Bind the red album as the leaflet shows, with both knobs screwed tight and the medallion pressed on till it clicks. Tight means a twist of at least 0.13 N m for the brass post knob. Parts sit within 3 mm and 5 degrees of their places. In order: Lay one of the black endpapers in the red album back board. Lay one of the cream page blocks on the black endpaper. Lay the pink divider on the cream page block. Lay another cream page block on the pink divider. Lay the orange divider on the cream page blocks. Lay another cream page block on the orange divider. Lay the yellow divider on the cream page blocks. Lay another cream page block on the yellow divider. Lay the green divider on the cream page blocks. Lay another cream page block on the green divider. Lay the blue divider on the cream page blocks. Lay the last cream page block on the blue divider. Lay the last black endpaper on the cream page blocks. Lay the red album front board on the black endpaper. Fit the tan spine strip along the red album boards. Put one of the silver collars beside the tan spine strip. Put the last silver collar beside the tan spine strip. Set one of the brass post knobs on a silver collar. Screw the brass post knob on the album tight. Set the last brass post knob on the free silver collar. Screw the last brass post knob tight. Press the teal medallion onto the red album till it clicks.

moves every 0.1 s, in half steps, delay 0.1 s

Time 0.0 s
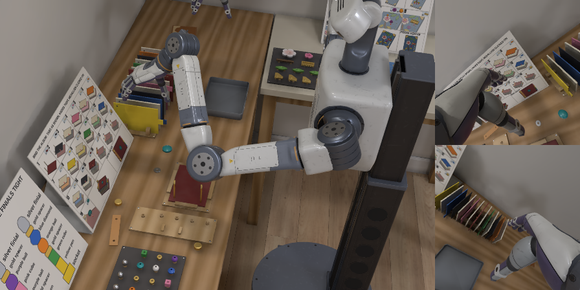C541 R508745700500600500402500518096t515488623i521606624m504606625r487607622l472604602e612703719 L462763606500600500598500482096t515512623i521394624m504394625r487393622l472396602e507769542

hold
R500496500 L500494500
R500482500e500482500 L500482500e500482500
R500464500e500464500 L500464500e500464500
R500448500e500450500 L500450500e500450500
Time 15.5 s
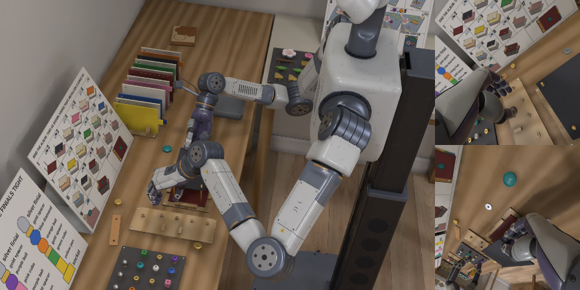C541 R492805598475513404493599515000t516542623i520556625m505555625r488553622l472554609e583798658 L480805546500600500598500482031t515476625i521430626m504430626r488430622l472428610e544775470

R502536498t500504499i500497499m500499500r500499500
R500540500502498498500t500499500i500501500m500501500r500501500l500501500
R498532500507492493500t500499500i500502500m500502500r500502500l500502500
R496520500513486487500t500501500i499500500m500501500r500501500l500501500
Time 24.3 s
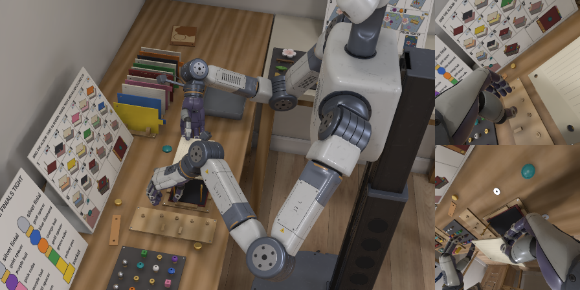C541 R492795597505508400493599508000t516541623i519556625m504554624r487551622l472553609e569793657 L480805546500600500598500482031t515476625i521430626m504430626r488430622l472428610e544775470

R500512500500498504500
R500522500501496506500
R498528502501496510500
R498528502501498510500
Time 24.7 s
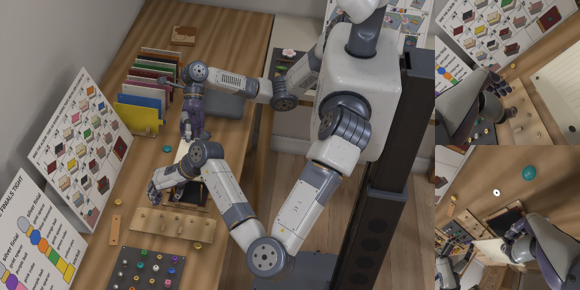C541 R492798597507509401489599508000t515541623i519556625m504554624r487551622l472553609e570794657 L480805546500600500598500482031t515476625i521430626m504430626r488430622l472428610e544775470

R500524500501498506500
R500520500502498504500
R500518500
R500520500
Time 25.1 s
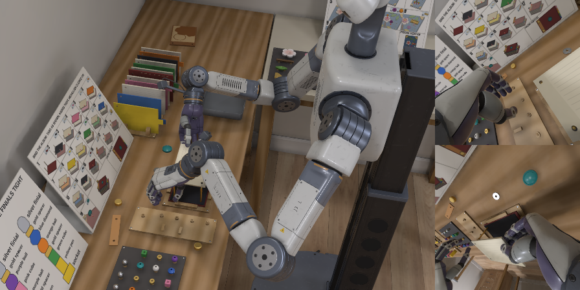C541 R492802597508510401485598509000t515541623i519556625m504554624r487551622l472553609e572794657 L480805546500600500598500482031t515476625i521430626m504430626r488430622l472428610e544775470

R500516500
R500512500t499520491i501485494m500497499
hold
hold
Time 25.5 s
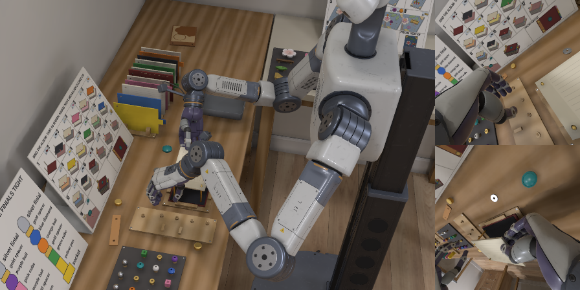C541 R492805597508510401485598509000t515540623i521555625m504554625r487552622l472553609e573795657 L480805546500600500598500482031t515476625i521430626m504430626r488430622l472428610e544775470

Rt498520491i499487495
hold
R500500500
R500510500
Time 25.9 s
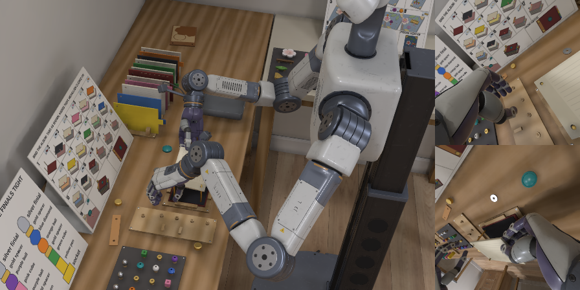C541 R492805597508510401485598509000t515540623i522555625m504554625r487553622l472553609e573795657 L480805546500600500598500482031t515476625i521430626m504430626r488430622l472428610e544775470

R500522500t499516494i498491496m500497499
R500534500500500498500t499505498i499497499m500499500r500499500
R500538498502500496500t500499500i500501500m500501500r500501500l500501500
R500532498511502491500t500498500i501502500m500502500r500503500l500503500
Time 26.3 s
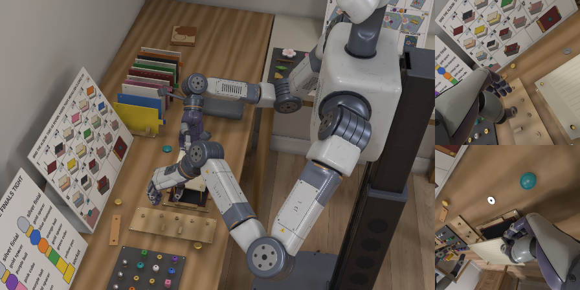C541 R492810597508510401486599509001t515540623i522556625m504555625r487553623l472553609e573795657 L480805546500600500598500482031t515476625i521430626m504430626r488430622l472428610e544775470

R500522498519502486500t500499500i501500500m500501500r500501500l500501500
R498512496526502480500t500498500i500501500m500502500r500502500l500502500
R498508498528500476500i500501500
R500506504526500478500l500502500
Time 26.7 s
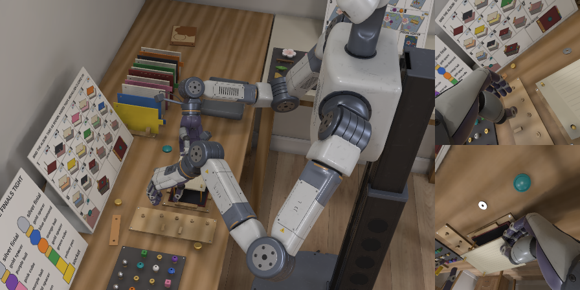C541 R492815597508522403496598522005t515537623i522558625m504557625r487555623l472555609e570794657 L480805546500600500598500482031t515476625i521430626m504430626r488430622l472428610e544775470

R502504518522500482500l500501500
R505492537
R508480553498500498500
R508462565489506507500
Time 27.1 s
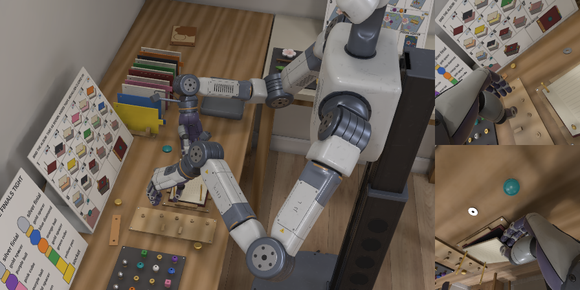C541 R493815602511532406506594533007t515537623i522559625m504558625r487556623l472557609e565791658 L480805546500600500598500482031t515476625i521430626m504430626r488430622l472428610e544775470

R508452569487512517500m500501500r500505499l500505500
R509456563491524529500t500499501i499500500
R510468553499534540500r501503499
R510478547502542546500t500499501
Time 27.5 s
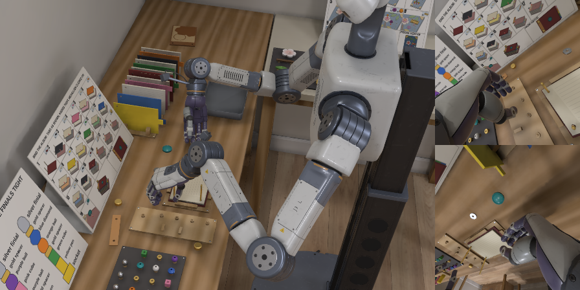C541 R494806614496526404496596527008t515536624i522559625m504559625r487560622l472561609e573792665 L480805546500600500598500482031t515476625i521430626m504430626r488430622l472428610e544775470

R508482543502544548500i499499500m500499500r500499500
R508484543502544550500i499500500r500499500
R508482543502544550500l500499500
R508482543504544549500
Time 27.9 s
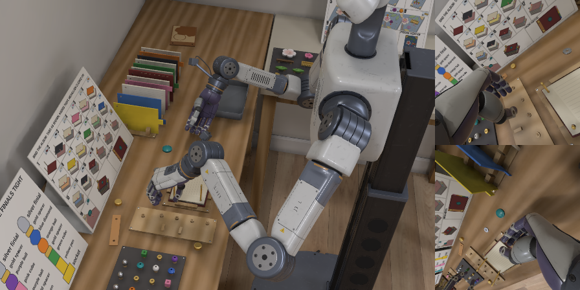C541 R494803623461521410473591533008t515535624i521558625m504558625r487559621l472562609e595797667 L480805546500600500598500482031t515476625i521430626m504430626r488430622l472428610e544775470

R508486545508546547500
R504490549519546540500
R500496550529546533500
R493500554536546527500e541514421
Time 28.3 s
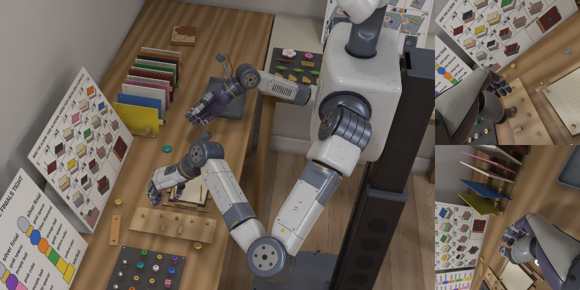C541 R494799633432512428461577551008t515535624i521559625m504558625r488559621l472561609e615800657 L480805546500600500598500482031t515476625i521430626m504430626r488430622l472428610e544775470

R493502554540546524500e532510436
R491502555542548522500e523506448
R491504555542548522500e513506445
R485506555542550520500e495508435
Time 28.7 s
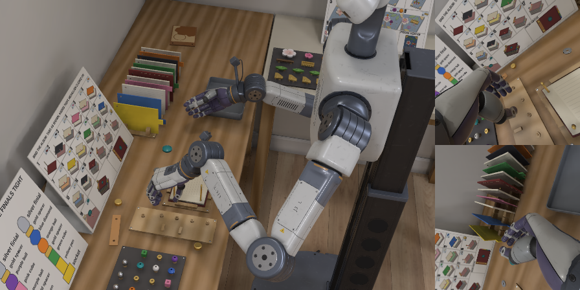C541 R492799647410515460472549582008t515535624i521559625m504558625r488559621l472561609e622802643 L480805546500600500598500482031t515476625i521430626m504430626r488430622l472428610e544775470

R481512553543550514500e478512432
R475516552542550506500e457512440
R471520552542552502500e441512445
R466520551540552499500e427508464
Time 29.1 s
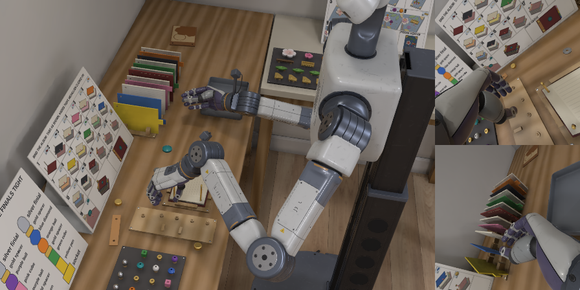C541 R489801657402516491496525597008t515535624i521559625m504558625r488559621l472561609e619804635 L480805546500600500598500482031t515476625i521430626m504430626r488430622l472428610e544775470

R464520549538548499500e418506501
R464514543532538499500e423502532
R469508535522526500500e438500541
R482504521510514499500e464498525
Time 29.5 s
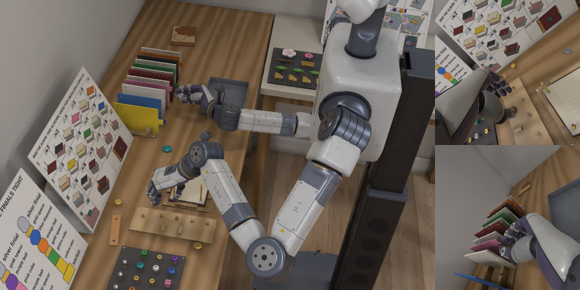C541 R482805668404514523524501597008t515535624i521559625m504558625r488559621l472561609e605805634 L480805546500600500598500482031t515476625i521430626m504430626r488430622l472428610e544775470

hold
hold
R500500498500500500500
hold
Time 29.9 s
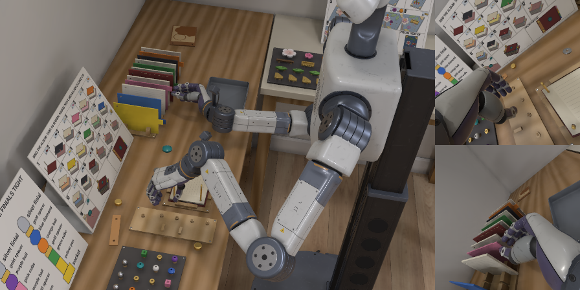C541 R481805670405514528528499596008t515535624i521559625m504558625r488559621l472561609e600805637 L480805546500600500598500482031t515476625i521430626m504430626r488430622l472428610e544775470

hold
R492502501
R482502502
R469502505
R463504507
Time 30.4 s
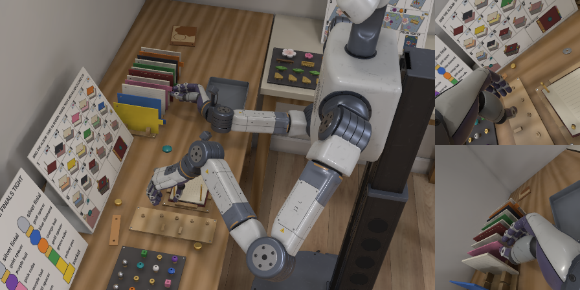C541 R479805670405514528528499596008t515535624i521559625m504558625r488559621l472561609e599805637 L480805546500600500598500482031t515476625i521430626m504430626r488430622l472428610e544775470

R467504505
R478502504t500501500r500498500l500499500
R490500501t500506498i500497499m500498499
Rt501512496i500494498m501497499r500494500l500494500
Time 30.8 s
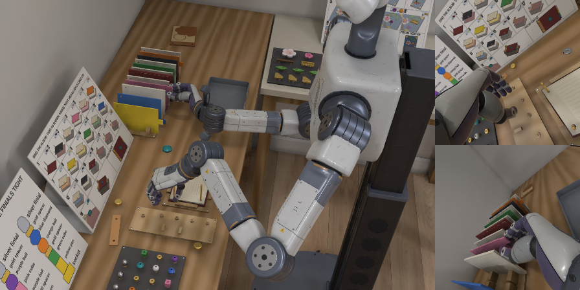C541 R473806671405514528528499596008t515535624i521559625m504558625r488559621l472560609e593804637 L480805546500600500598500482031t515476625i521430626m504430626r488430622l472428610e544775470

Rt502517494i500491497m501495498
Rt502518493i500490497m500495498
Ri500491496r501496498
Ri499490496m500495498r501495498
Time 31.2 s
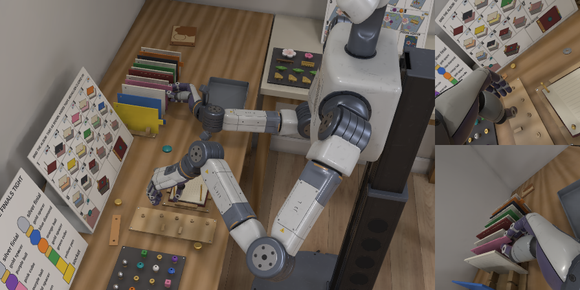C541 R473806671405514528528499596000t516542623i521555625m504556624r487555622l472555609e592804637 L480805546500600500598500482031t515476625i521430626m504430626r488430622l472428610e544775470

R498492500m501494498l500499500
R500480500m501495498r500496498
R504450498t502517493e502500504
R512420497e502498524
